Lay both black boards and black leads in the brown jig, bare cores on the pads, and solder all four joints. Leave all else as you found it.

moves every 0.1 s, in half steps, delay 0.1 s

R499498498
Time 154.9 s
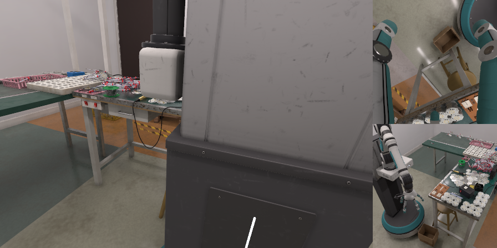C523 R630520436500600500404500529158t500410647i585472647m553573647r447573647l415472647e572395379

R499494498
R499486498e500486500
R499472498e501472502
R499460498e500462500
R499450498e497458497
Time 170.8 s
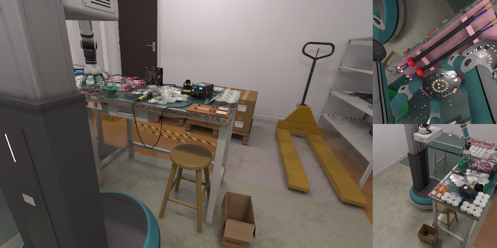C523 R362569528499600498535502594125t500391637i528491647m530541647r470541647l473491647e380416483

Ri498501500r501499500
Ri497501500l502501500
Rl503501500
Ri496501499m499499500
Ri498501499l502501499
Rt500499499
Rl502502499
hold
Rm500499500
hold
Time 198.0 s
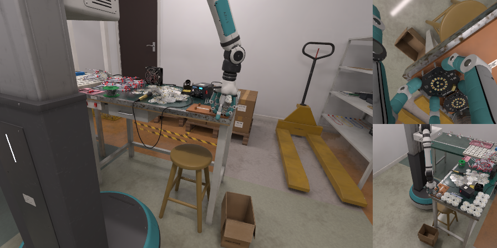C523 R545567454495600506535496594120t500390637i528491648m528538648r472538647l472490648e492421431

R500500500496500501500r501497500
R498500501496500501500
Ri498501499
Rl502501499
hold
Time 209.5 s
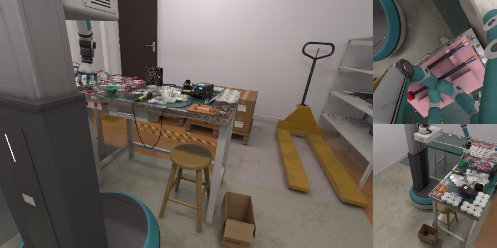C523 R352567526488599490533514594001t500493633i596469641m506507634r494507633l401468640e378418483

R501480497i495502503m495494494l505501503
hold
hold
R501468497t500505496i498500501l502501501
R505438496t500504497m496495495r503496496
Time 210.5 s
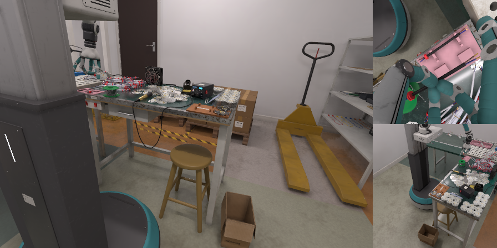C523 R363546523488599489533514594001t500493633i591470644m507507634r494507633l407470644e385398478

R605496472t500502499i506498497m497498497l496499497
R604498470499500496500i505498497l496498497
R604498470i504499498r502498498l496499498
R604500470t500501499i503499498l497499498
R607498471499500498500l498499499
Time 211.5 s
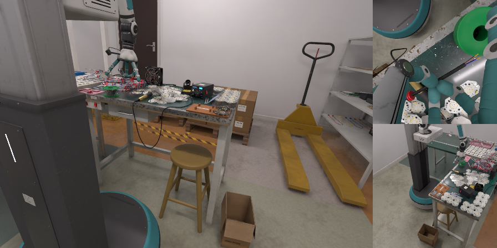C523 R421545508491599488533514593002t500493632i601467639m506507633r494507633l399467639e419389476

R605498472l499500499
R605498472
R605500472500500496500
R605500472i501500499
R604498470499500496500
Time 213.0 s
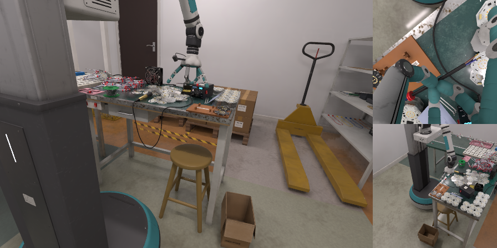C523 R508545487496599487533514593002t500493632i602467638m506507633r494507633l398467638e467398457

R593512474
R579526477
R556542484
R531552491501500497500
R511550496
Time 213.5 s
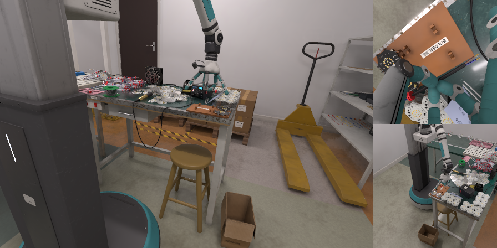C523 R529552481496599486534515593002t500493632i602467638m506507633r494507633l398467638e478410452

R501538497
R497520499
hold
hold
hold
hold
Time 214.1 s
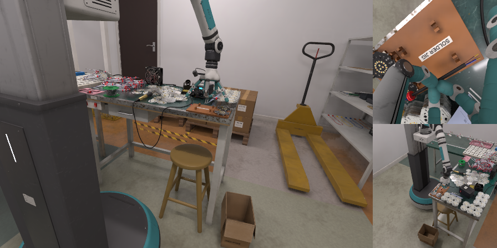C523 R530560481497599486534514593002t500493632i602467638m506507633r494507633l398467638e480418453

hold
hold
R498498501
hold
R497498499
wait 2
R497512499493500505500
R498526501486500509500
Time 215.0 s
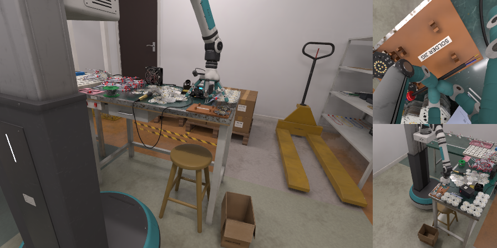C523 R530560481497599486534514593002t500493632i602467638m506507633r494507633l398467638e480418453

R498532501487500511500
R497528499490500508500
R497522497495500504500
R497516499498500501500
R499512498
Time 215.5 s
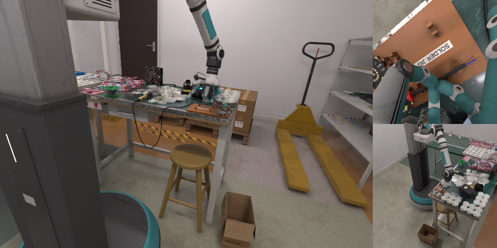C523 R529567481490597477532525591002t500493632i602467638m506507633r494507633l398467638e481430455

R500510500
R498506501
R497502499
hold
Rt500501500
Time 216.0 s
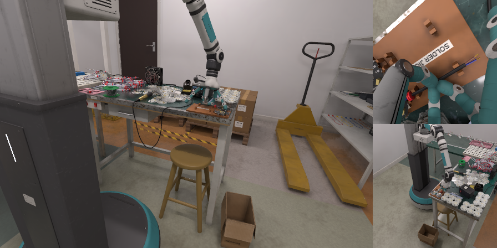C523 R530570481490597476533526591002t500493632i602467638m506507633r494507633l398467638e481433455

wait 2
Rm499499499r501499499
Rt500500499m500499500r500499500
Rt500499500m500501500r500501500
Rm501501500r499501500
Rt500498500
Rt500498500m501501500r499501500
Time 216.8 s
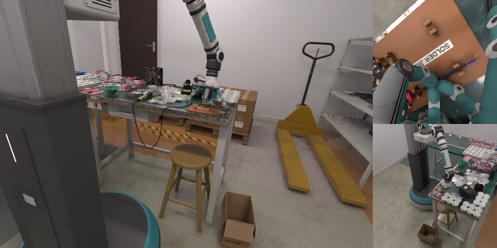C523 R530570481490597476533526591003t500492632i602467638m507508634r493508633l398467638e481433455

Rt500494500m503504499r497505499l499500500
Ri506498496m502504499r497506499l495498496
Ri508497494m501503499l494498495
Ri508497493r498504500l491497492
Rt500499500i505499495
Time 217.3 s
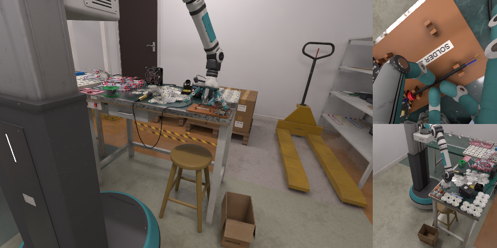C523 R529570481490597476533526591014t500486632i607465634m509512633r490513632l394466635e481433455

hold
hold
Ri506498494r501500500
R497496499r501500501
R497490499r501499501
R497480499502500499500i504498496r501498500
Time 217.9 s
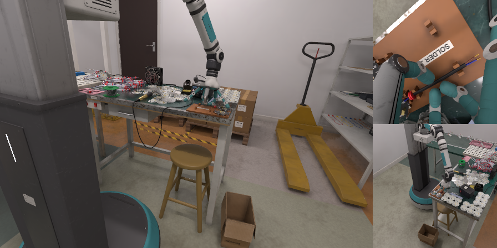C523 R529569481490597476533525591016t500485632i610465632m509512632r490515633l388463629e481433455

R499472498505500496500r501498500
R499460498510500492500i504499496
R497448497513498489500i503499497
R497454497513498489500
R497476497i503499497
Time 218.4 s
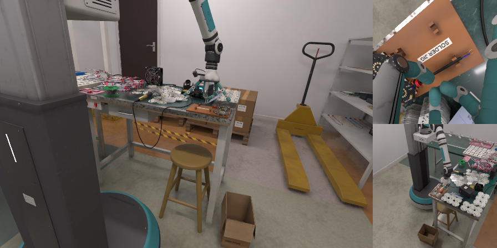C523 R530560481497599484533516593014t500485632i611464631m509512632r491513633l388463629e480420454

hold
R500500500
hold
R496482500m499499500r500499500
R491454499
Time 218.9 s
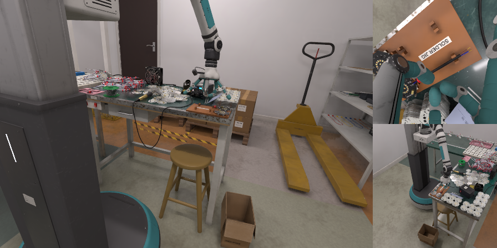C523 R529558481498599486533514593014t500485632i612464630m509512632r491513633l388463629e479416453

R472436504
R442440511
R415458519
R399480522500502500500
R391494523
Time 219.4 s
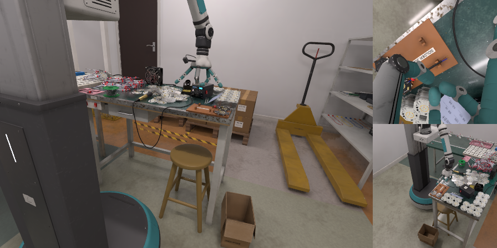C523 R515545484498599486533514593013t500485632i612464630m508511632r491512633l388463629e472401454

R391498523
R391498521
R391498521
R391498523
R393498523501502502500
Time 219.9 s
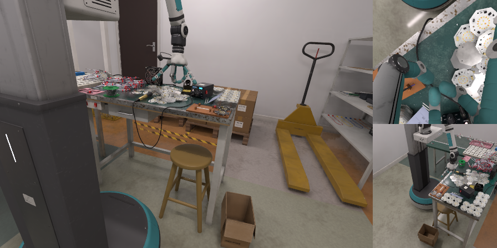C523 R485545491499599486534514593013t500485632i612464630m508511632r491512633l388463629e458393461

R393498523
R393500523
R391500521
R391498523
R393498523
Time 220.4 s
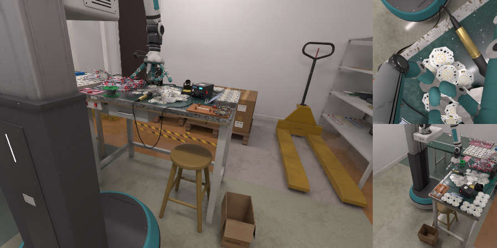C523 R455545497499599486535514593013t500485632i612464630m508511632r491512633l388463629e442389469

R393498523
R392498521501502502500
R393498523
R395500522
R395500522
